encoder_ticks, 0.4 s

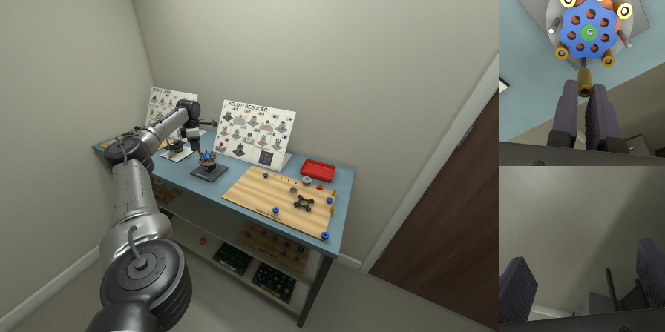R joints -8 112 26 114 -63 95 -148, 377 -427 292, 0 0 -100, 0 -100 0, 94. L joints 88 120 -80 57 87 -98 -52, 6 875 151, 1 0 -100, 17 -99 0, 12. Torso joints 294. Base. Head 84 35. Camera 169 88 581, 9 82 -57, 99 -10 0
1956,3325,2342,3349,1332,3133,368,94,3046,3408,1140,2700,3036,938,1451,12,294,0,0,2048,3004,2446

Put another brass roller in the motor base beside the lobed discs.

1956,3325,2342,3350,1332,3132,368,94,3054,3409,1124,2704,3036,948,1453,9,294,0,0,2048,3003,2446
